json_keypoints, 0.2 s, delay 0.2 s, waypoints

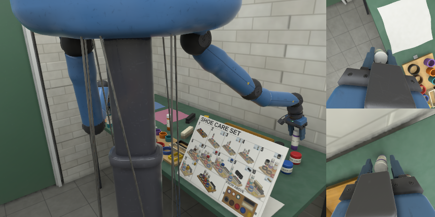R 367 -808 84, 14 -27 -95, -90 -44 0, 53. L 556 258 161, 44 4 -90, 9 -100 0, 35. Base. Camera -823 -110 680, 94 2 -33, 1 -100 -3
{"right": {"points": [350.8, -774.6, 198.0, 399.9, -791.7, 83.8, 334.2, -823.5, 83.7]}, "left": {"points": [503.6, 252.9, 268.4, 559.0, 230.9, 160.7, 553.8, 285.6, 160.9]}, "base": [0.0, 0.0, 0.000]}

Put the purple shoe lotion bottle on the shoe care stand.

{"right": {"points": [349.6, -775.1, 198.8, 380.9, -801.0, 84.7, 351.2, -815.4, 84.6]}, "left": {"points": [503.3, 253.4, 267.9, 557.1, 248.8, 160.3, 555.2, 268.7, 160.3]}, "base": [-0.2, -0.5, 0.001]}
